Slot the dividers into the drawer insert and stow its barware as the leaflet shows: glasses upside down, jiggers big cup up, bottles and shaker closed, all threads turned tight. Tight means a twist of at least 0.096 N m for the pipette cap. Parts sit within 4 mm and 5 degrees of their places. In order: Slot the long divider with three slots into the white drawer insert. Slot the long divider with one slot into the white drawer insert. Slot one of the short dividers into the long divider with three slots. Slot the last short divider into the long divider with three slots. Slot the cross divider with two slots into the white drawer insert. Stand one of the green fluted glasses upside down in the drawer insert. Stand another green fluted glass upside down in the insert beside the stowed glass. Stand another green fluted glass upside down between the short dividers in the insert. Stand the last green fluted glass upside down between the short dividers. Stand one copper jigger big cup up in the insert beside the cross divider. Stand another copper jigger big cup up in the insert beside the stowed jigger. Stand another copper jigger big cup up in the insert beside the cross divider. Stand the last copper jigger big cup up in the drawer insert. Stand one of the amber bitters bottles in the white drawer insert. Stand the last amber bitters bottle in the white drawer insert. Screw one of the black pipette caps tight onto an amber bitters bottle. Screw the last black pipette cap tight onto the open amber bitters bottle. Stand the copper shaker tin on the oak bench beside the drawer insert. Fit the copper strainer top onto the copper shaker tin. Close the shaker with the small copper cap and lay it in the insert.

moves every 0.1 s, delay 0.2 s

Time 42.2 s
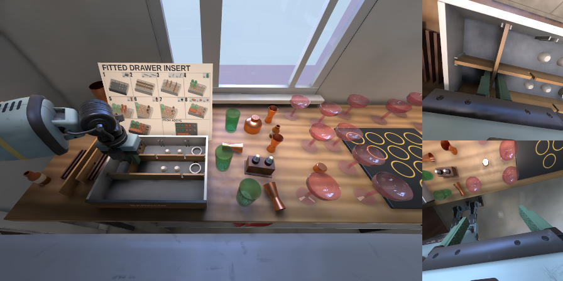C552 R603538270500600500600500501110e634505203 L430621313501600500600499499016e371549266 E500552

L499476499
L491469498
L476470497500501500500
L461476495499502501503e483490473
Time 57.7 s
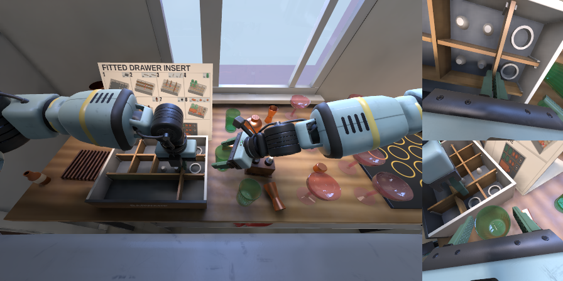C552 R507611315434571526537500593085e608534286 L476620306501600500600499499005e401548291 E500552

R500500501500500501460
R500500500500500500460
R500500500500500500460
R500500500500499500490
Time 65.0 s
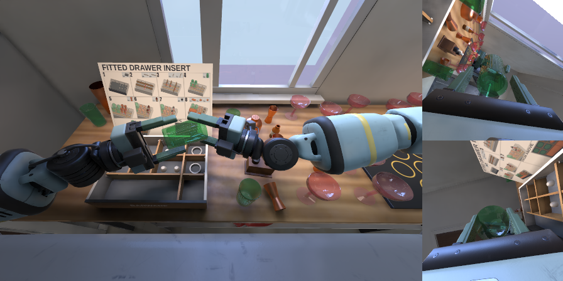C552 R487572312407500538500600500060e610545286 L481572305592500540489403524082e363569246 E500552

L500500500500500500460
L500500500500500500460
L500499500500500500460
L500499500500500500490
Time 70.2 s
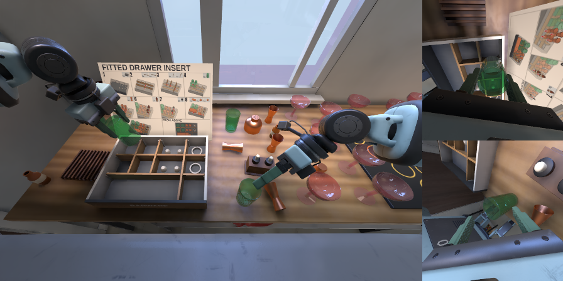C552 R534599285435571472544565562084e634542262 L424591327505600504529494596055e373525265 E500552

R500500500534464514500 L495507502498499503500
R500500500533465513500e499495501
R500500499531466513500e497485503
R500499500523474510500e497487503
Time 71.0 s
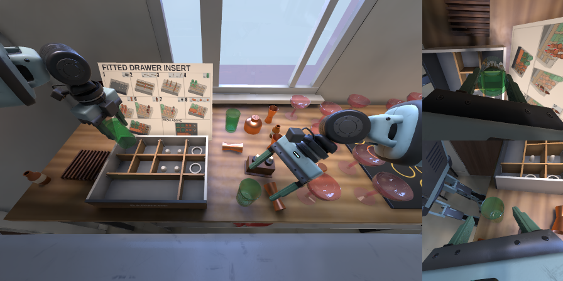C552 R534599285435571472460500592084e633539262 L421595328499600500527500596055e375526267 E500552

hold
hold
R491510496499500501500 L498501498501500506500
R482520492 L495505497501500510500
R481521492e487502518 L496516498501500507500
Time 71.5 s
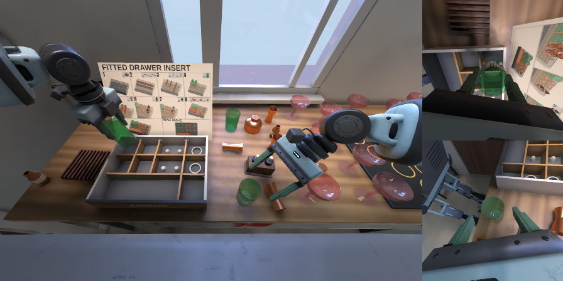C552 R534599285435571472460500592084e633539262 L421595328499600500527500596055e375526267 E500552

R484517493e486496517 L499526499
R488513495e489496513 L500527500
R491509496 L500523500
R494506497 L500518500
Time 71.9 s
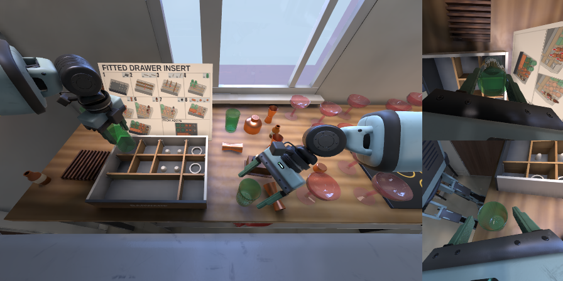C552 R526608281435570471460501592084e627539271 L420603327490599502527501596055e377528270 E500552

R497504498 L500513500
R499502499 L500510500
L501506500
L500503499e502497501
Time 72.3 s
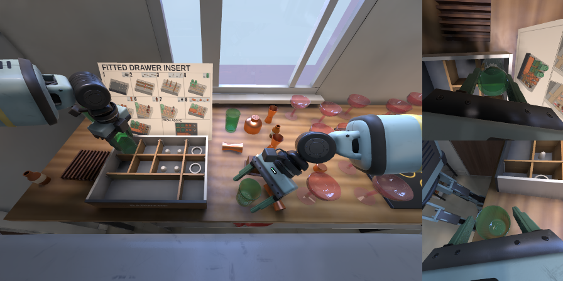C552 R523611280435570471460500592084e625540272 L420610327490599502527501596055e377530271 E500552

R500500501 Le502496501
hold
R500500501500500500460
R500501500500500500460
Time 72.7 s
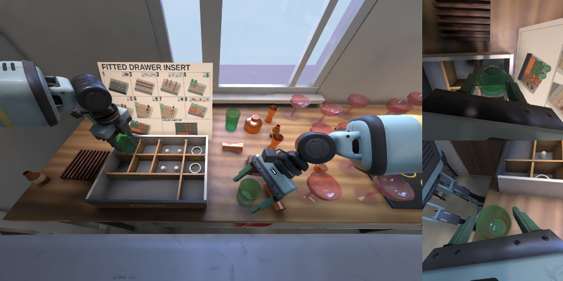C552 R523610280435570471460500592084e625539273 L420611327490599502527501596055e377530271 E500552

R500500500500500500460
R500500500500500500460
R500500500500500500490
R500500500500500500490
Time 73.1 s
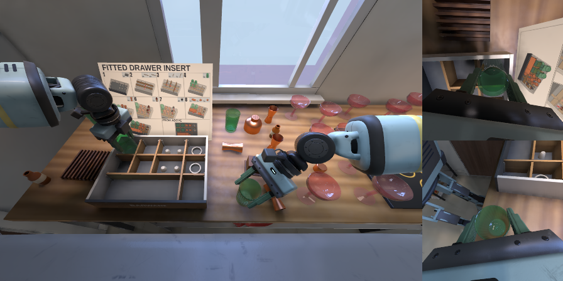C552 R523611280435570471460500592061e625540273 L420611327490599502527501596055e377530271 E500552

R500500500500500500490
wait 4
L500502500499500500512
hold
L500502500500500500500
hold
R500492502 L501491504
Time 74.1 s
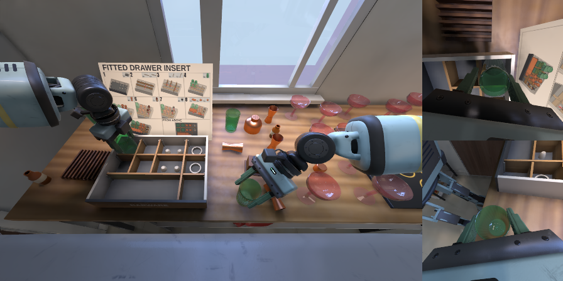C552 R523611280435570471460500592061e625540273 L420611326489599501527502596065e377530272 E500552

R500478501 L501471504
R498467501501498502500 L500456501
R495463502503496504500 L500451498
R491464504505493507500 L502453498499500499500e500481492
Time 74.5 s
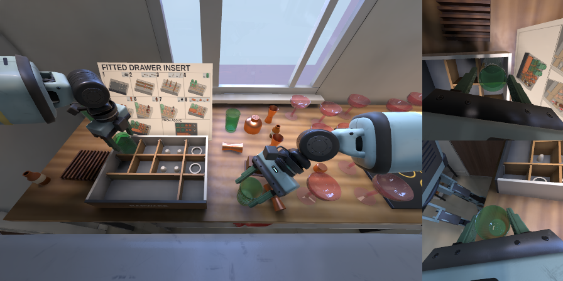C552 R523606280435570471460501592061e626537271 L420606327490599502527501596067e377528270 E500552

R487467507507491510500 L505456499498499496500e501482493
R486470509508490511500 L505467499498487495515e501488495
R486471509508489511500 L502485499500466497500e502492498
R485471508508489511500 L501497500502451500500
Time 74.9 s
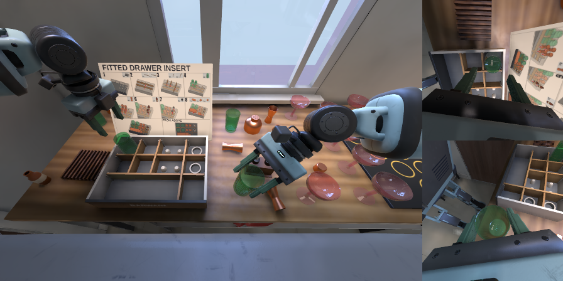C552 R520591282431566470452489587061e626535270 L421585326492600501526501596067e376521267 E500552

R485471509509490512500 L500501500503446501500e499504501
R486471509509490512500 L500501500503446500500
R486471508509490512500 L500500500502446499500
R485471508509491512500 L500500500502447500500e502494499
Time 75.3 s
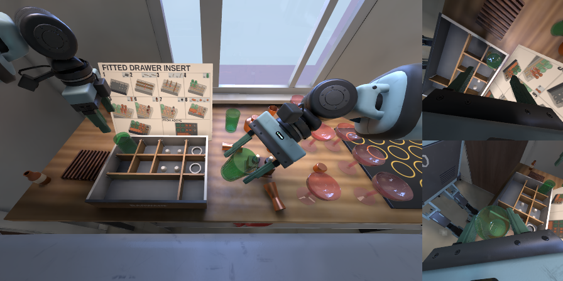C552 R513578286425557466442469575061e624536273 L422581326494600499462498593082e377519266 E500552

R486471509509492512500 L500500500502446500500e500500500
R486471509509492512500 L500500500503446500500
R486471509510491513500 L500501500503446500500
R489478506517488515500 L500500500502446500500
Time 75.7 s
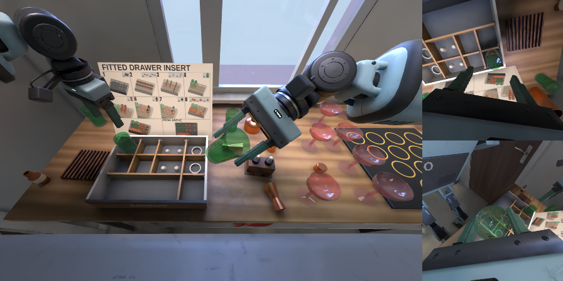C552 R507565290421548463440449561061e620537278 L422581326495600499406496535082e377519266 E500552

R495489502531483518500 L500500500502446500500
R499498500539480520500e499512502 L500500500503446500500
R500500500539480519500 L500500500503446500500
R500500500531484515500e499507501 L505498498499458497500
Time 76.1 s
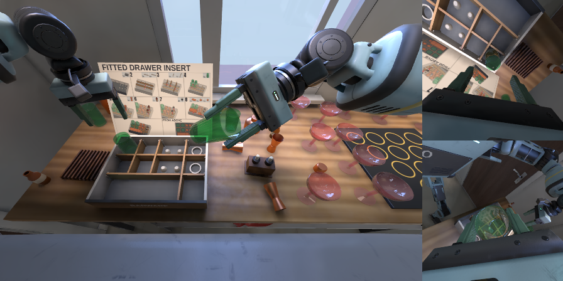C552 R502556292418542460446421529061e616541281 L422581326495600499411495455082e377519266 E500552

R500500500518491509500 L513494495495479490500
R500500500508496504500 L519493494493493485500
L519495493492497483500
L519496493492497483500
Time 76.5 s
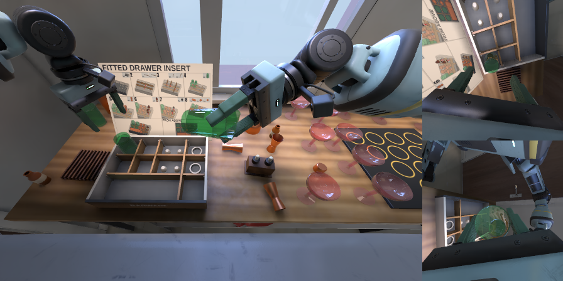C552 R502556293418541459464409479061e616545282 L425580325502600496452497412082e377519266 E500552

L520497493492497483500
L521497493492497483500
L520496494492497483500
L519496494492497483500
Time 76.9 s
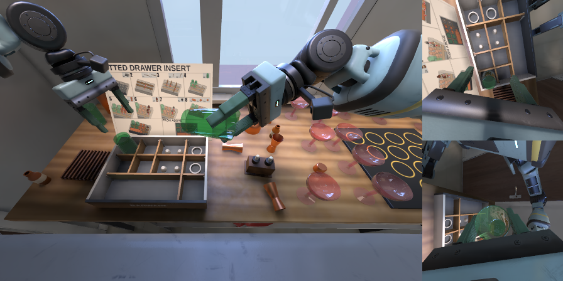C552 R502556293419542459465409477061e616545282 L433578322528595485456498410082e375523266 E500552

L519496493492497484500
L519495493492498484500
L519494494492498483500
L519495494491498483500
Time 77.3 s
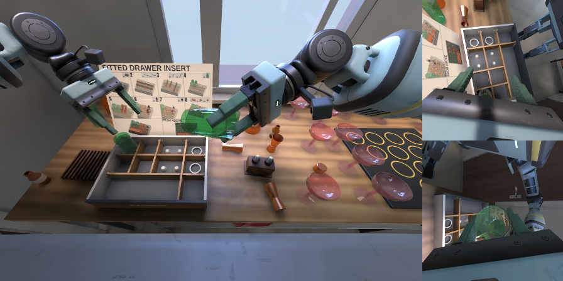C552 R502556293419542459465409477061e616545282 L443576319554580474460498408082e373530267 E500552

L519495494491498484500
L518495494491498484500e498518501
L518495494491498484500e497527500
L518494494491498484500e498530501
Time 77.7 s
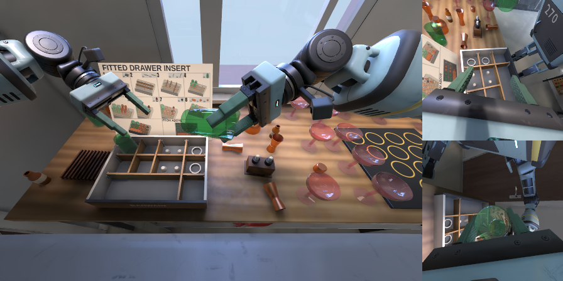C552 R502556293419542459465409477061e616545282 L451574317571563468462496408082e373535268 E500552

L518493495491498483500e499528500
L517495494490498484500e501530501
L517493494490499484500e502531500
L517493495491499484500e504530501
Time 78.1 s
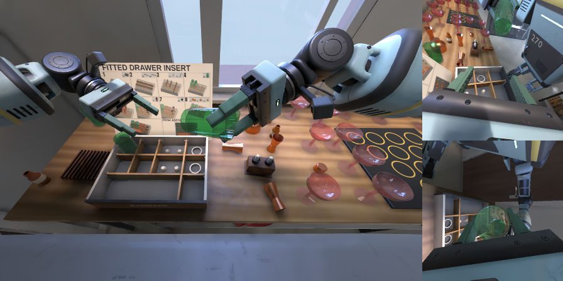C552 R502556292419542459465409477061e616545282 L459571314585538463463492407082e372546268 E500552

L517494495491499484500e506535500
L517493494490499483500e508543497
L517494494490499483500e512547496
L519493494491499484500e515546495
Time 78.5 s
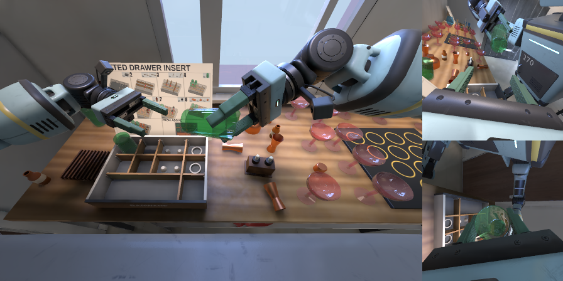C552 R502556292419542459465409477061e616545282 L466568312591511461462488408082e374561268 E500552

L523491493491499484500e518545495
L527491491492499487500e520540496
L530490488495499492500e521532498
L526491489e517521500
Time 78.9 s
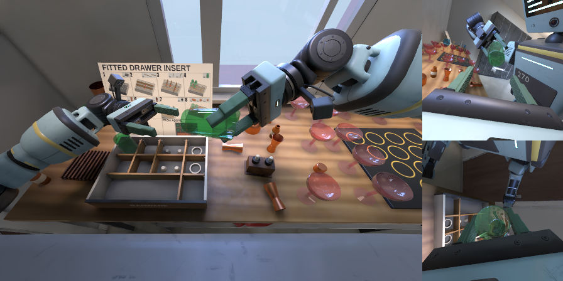C552 R502556292419542459465409477061e616545282 L475565309591483463460485410082e380581266 E500552

L515496494499500499500e511512501
L506498498e506506500
hold
hold
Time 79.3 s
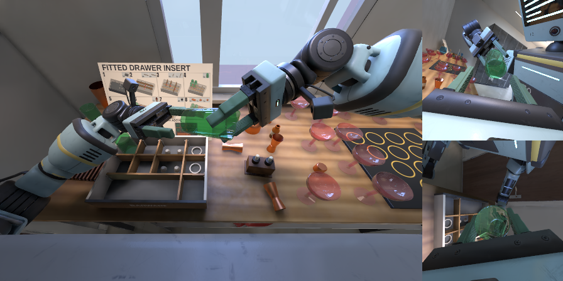C552 R502556292419542459465409477061e616545282 L485561305590474464460483410082e387591266 E500552

hold
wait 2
L500497497
L502494493500499500500e499504496
L509493491e506509497
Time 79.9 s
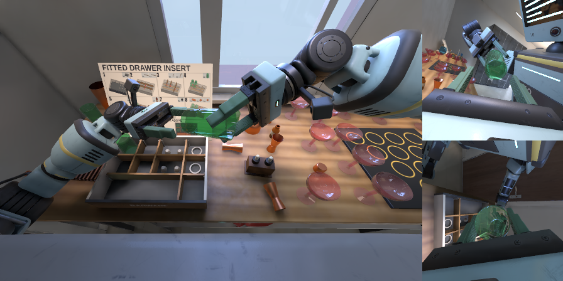C552 R502556293419542459465409477061e616545282 L486561305590474464460483410082e388592266 E500552

L517494492e513512501
L518495493e515512503
L515496494e515512502
L511496495e512510501
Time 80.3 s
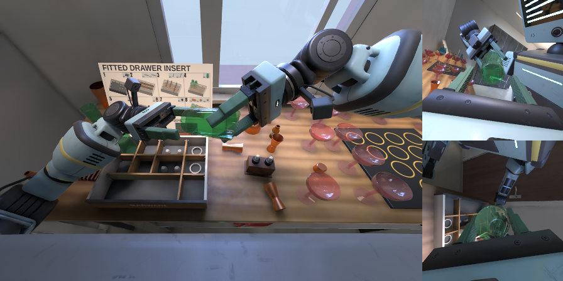C552 R502556293419542459465409477061e616545282 L490559302590474465460483410082e391595266 E500552

L509498497e509507501
L506499498e506504501
L503499499
L502499499
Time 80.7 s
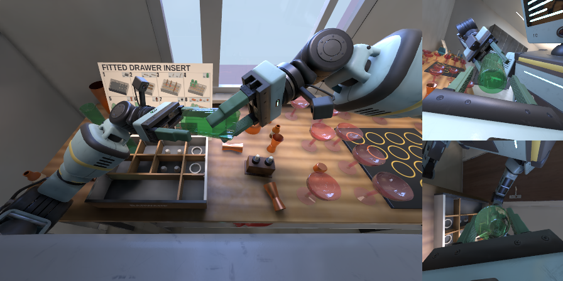C552 R502556292419542459465409477061e616545282 L495557299590474465460483410082e396599266 E500552

hold
L500500500
L499501500500500500460
L500500500500500500460
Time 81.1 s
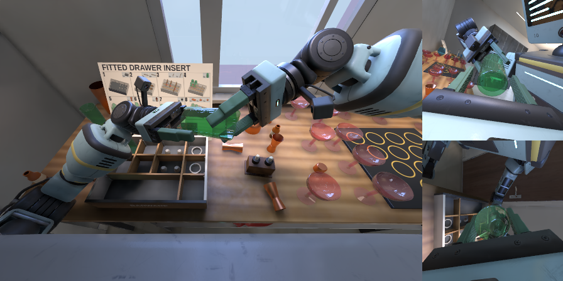C552 R502556292419542459465409477061e616545282 L496556299590474465460483410082e397599266 E500552

L500500500500500500460
L500500500501500500460
L500500500500500500460
L500500500500500500490
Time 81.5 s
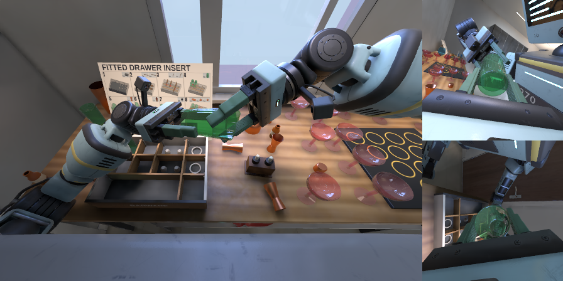C552 R502556292419542459465409477061e616545282 L496557299590474465460483410055e397599266 E500552

L500500500500500500490
L500500500500500500490
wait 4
R500500500500500500518
hold
hold
hold
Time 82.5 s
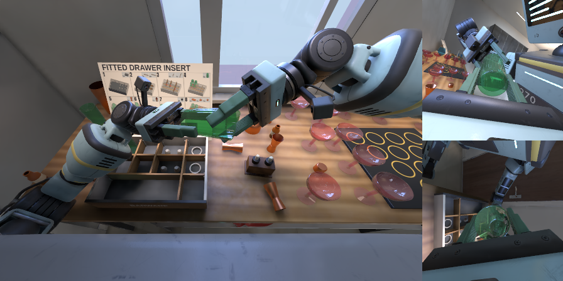C552 R502556292419542459465409477067e616545282 L496557299590474465460483410055e397599266 E500552

R507497502501500500500 L494503500503500504500
R520492505501500498500 L484508500506501510500
R528490501503500494500 L478512501509502515500
R530492491506500489500 L476513502510503516500
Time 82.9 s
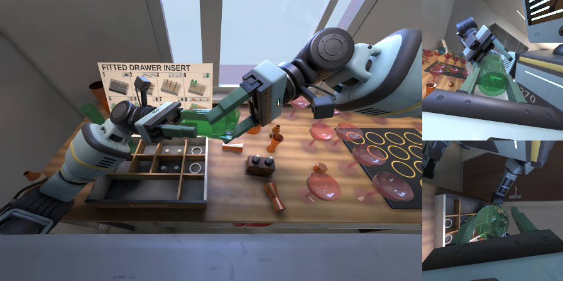C552 R504555293419542460465409476079e616544281 L495557299591477465461484409055e395598266 E500552

R529498484507500485500 L475513502510503516500
R527504485508500483500 L475513502509503516500
R524510490508500483500 L475513502509503516500
R522516495508500484500 L475513502510503516500
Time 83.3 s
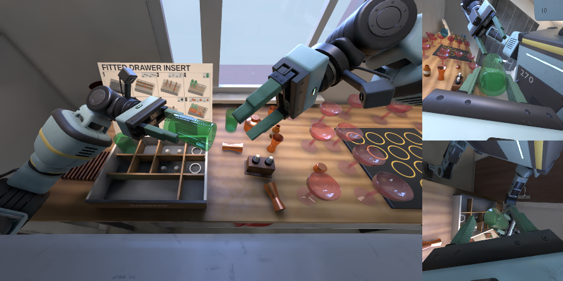C552 R516552290426556464452418470079e623537274 L485563300592504460461487409055e386588268 E500552

R522521499508500484500 L474513503510502516500
R521524502508500483500 L474513503509502516500
R520528504508500483500 L474513503509503517500
R520530506508500484500e500499500 L474513503510503517500
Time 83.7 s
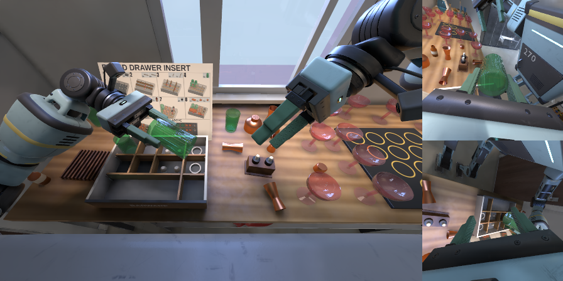C552 R527559287443577472434436461079e626531270 L473569301585533459460491409055e380579268 E500552

R520531507508500484500e497501503 L473512504510502516500
R520531507508500483500e497500504 L473512503510502516500
R519530508508500483500 L473512503510503516500
R519530508508500484500 L473512504509503516500
